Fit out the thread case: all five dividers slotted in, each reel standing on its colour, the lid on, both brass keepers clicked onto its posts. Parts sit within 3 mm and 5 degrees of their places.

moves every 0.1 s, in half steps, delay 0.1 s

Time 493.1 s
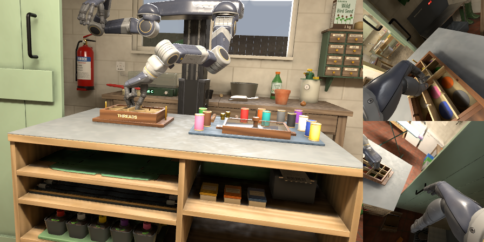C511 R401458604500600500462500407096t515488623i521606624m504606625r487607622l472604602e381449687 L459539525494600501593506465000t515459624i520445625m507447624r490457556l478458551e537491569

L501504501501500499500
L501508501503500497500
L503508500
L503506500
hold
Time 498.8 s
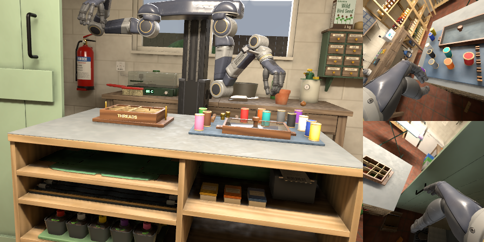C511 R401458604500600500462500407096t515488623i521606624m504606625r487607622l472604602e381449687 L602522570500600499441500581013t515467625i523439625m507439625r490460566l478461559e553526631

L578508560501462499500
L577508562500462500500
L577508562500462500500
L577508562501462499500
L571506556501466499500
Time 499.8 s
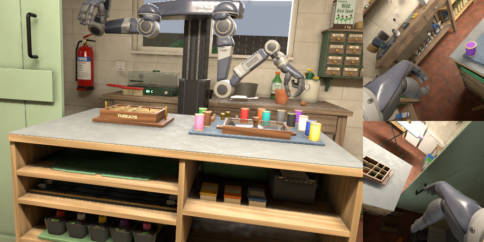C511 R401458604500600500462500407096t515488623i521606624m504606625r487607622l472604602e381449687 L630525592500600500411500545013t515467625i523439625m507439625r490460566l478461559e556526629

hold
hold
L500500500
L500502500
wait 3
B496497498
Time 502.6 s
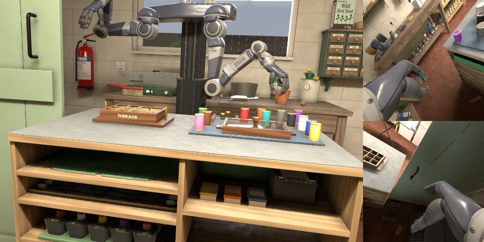C511 R390457639500600500454500411096t515488623i521606624m504606625r487607622l472604602e378449723 L617525606500600500415500553017t515470625i524434627m506442624r490460566l478461559e547526650

Lt500536498i492465496m499511459
Lt500527496i493477495m500502469
Lm501499484
Lm501500493
hold
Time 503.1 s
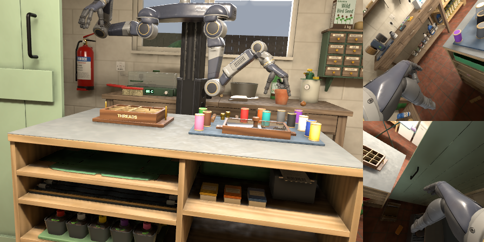C511 R390458638500600500454500411096t515488623i521606624m504606625r487607622l472604602e378449723 L616525606500600500415500553071t515511623i515395624m506456576r490460566l478461559e547526650

Lt500501500
R501500501
R501504501 L501506501
R503512503e500514500 L501514501e500514500
R503518503e500522500 L501520501e503524500
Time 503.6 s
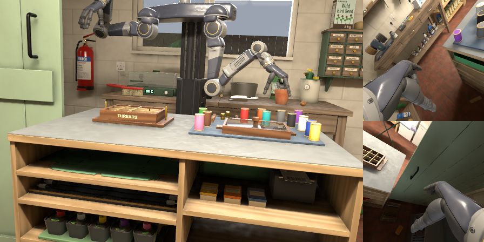C511 R390459638500600500454500411096t515488623i521606624m504606625r487607622l472604602e378450723 L617527606500600500415500553072t515512623i515395624m506456574r490460566l478461559e546527650

R503524503e500526500 L501524501e504528499
R501528501e500530500 L503530503e501532499
R501536501e500538500 L501538501e501538499
R501542501e500542500 L501542501e499542501
R503548503e501546501 L501548501e494542503
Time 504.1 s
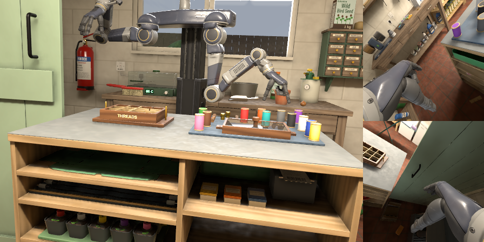C511 R390470638500600500454500411096t515488623i521606624m504606625r487607622l472604602e378460723 L617537606500600500415500553072t515512623i515395624m506456574r490460566l478461559e547536650

R503550503e500550503 L501550501e492542503
R501546501e500546500 L501546501e494542503
R501538501e500540500 L501540501e499540501
R503536503e500538500 L501538501e500540500
R503538503e500540500 L501540501e500540500
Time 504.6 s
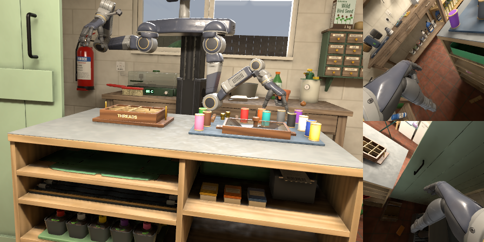C511 R390481638500600500454500411096t515488623i521606624m504606625r487607622l472604602e378472724 L616548606500600500415500553072t515512623i515395624m506456574r490460566l478461559e546547651

R503540503e500542500 L503540503e500540500
R501536501e500538500 L501538501e500540500
R501538501e500538500 L501540501e500540500
R501538501e500540500 L501540501e500540500
R503536503e500540500 L500538503e501540499
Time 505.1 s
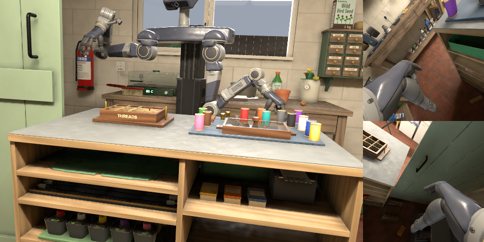C511 R390492638500600500454500411096t515488623i521606624m504606625r487607622l472604602e378483724 L617560606500600500415500553072t515512623i515395624m506456574r490460566l478461559e545559651

R503538503e500540500 L501540501e500540500
R501540501e500540500 L501540501e500540500
R501538501e500540500 L501540501e500540500
R501538501e500540500 L501538501e501540499
R503538503e500540500 L501538501e501540499
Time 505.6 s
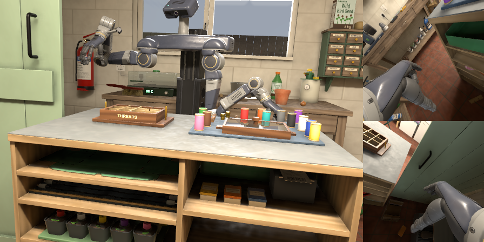C511 R390503638500600500454500411096t515488623i521606624m504606625r487607622l472604602e378494723 L616570606500600500415500553072t515512623i515395624m506456574r490460566l478461559e545570651

R503538503e500540500 L501538501e500540500
R501536501e500538500 L501540501e500540500
R501540501e500542500 L501542501e499540501
R501542501e501542501 L501542501e499540501
R501540501e501540501 L501540501e500540500
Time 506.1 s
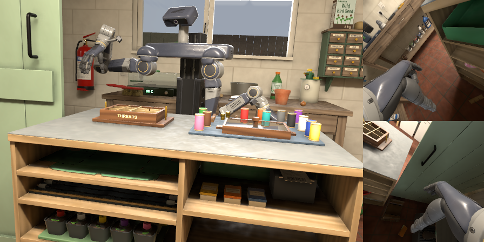C511 R390515638500600500454500411096t515488623i521606624m504606625r487607622l472604602e378505724 L617583606500600500415500553072t515512623i515395624m506456574r490460566l478461559e545581651

R500536503e500538500 L501538501e501540499
R503536503e500538500 L501538501e501540499
R503540503e500540500 L501540501e499540501
R501540501e500540500 L501540501e499540501
R501536501e500538500 L501538501e500540500
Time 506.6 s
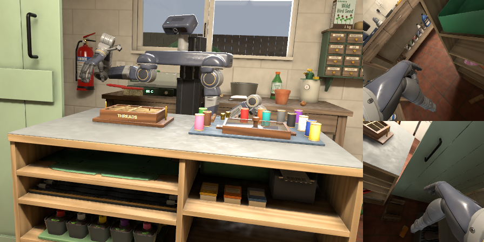C511 R390526639500600500454500411096t515488623i521606624m504606625r487607622l472604602e378516724 L617594606500600500415500553072t515512623i515395624m506456574r490460566l478461559e545591651

R501536501e500540500 L501540501e500540500
R501536501e500540500 L501538501e501540499
R501538501e500540500 L501538501e501540499
R501538501e500538500 L501538501e500540500
R501540501e500542500 L501542501e499540501
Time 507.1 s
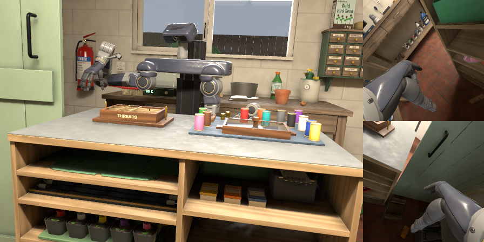C511 R390536638500600500454500411096t515488623i521606624m504606625r487607622l472604602e378527724 L617603606500600500415500553072t515512623i515395624m506456574r490460566l478461559e546602650

R501538501e500540500 L501540501e500540500
R503538503e500540500 L501538501e500540500
R503536503e500538500 L500538500e500540500
R501538501e500540500 L500540500e500540500
R501538501e500540500 L501540501e500540500
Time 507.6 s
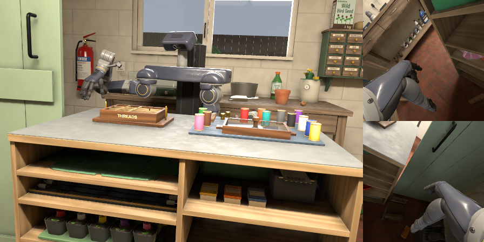C511 R390546639500600500454500411096t515488623i521606624m504606625r487607622l472604602e378538724 L617614606500600500415500553072t515512623i515395624m506456574r490460566l478461559e546613651

R501540501e500540500 L501540501e500540500
R501536501e500538500 L501538501e503540500
R501530501e500534500 L501532501e507540499
R501524501e500528497 L501524501e510536496
R501518501e499522499 L501518501e506526497
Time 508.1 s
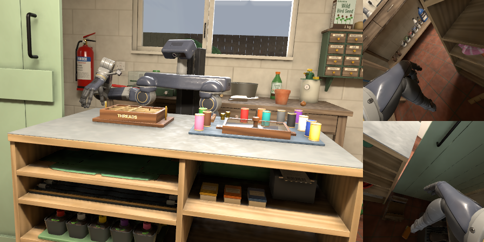C511 R390556639500600500454500411096t515488623i521606624m504606625r487607622l472604602e378547723 L617623606500600500415500553072t515512623i515395624m506456574r490460566l478461559e547624650

R501512501 L501512501e501514499
L501506501
hold
hold
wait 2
R501502501 L500504500
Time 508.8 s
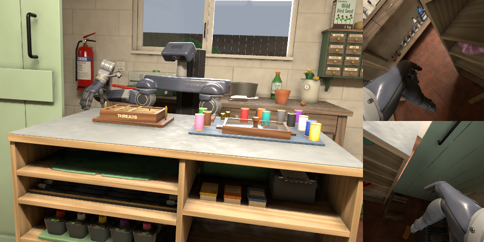C511 R390557639500600500454500411096t515488623i521606624m504606625r487607622l472604602e378549723 L617625606500600500415500553072t515512623i515395624m506456574r490460566l478461559e547626650

R501508501e501508501 L500510500e499510501
R501518501e500520500 L501520501e500520500
R501528501e500530500 L501528501e501532499
R501538501e500540500 L501538501e500538500
R500548503e501546501 L501548501e494542503
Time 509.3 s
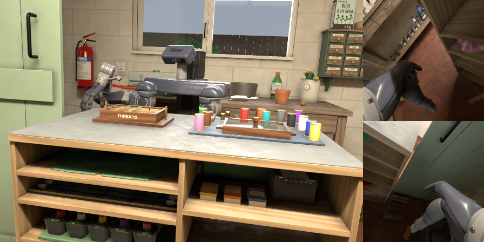C511 R390564639500600500454500411096t515488623i521606624m504606625r487607622l472604602e378555723 L617631606500600500415500553072t515512623i515395624m506456574r490460566l478461559e547632650

R500552503e500550503 L500554500e490542504
R501546501e500546500 L500546500e494542503
R503540500e500540500 L501540501e499540501
R503534500e500536500 L501536501e501540499
R501536501e500538500 L501540501e500540500
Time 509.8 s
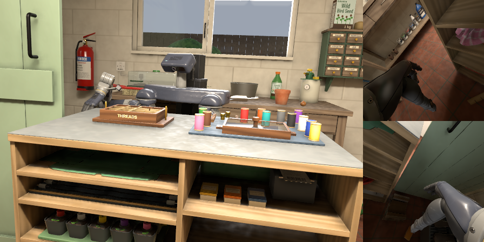C511 R390577639500600500454500411096t515488623i521606624m504606625r487607622l472604602e378567724 L617645606500600500415500553072t515512623i515395624m506456574r490460566l478461559e546643651

R501540501e500542500 L501542501e499540501
R501540501e500540500 L501540501e500540500
R501538501e500540500 L500540500e500540500
R501536501e500540500 L500538500e501540499
R501538501e500540500 L500538503e500540500
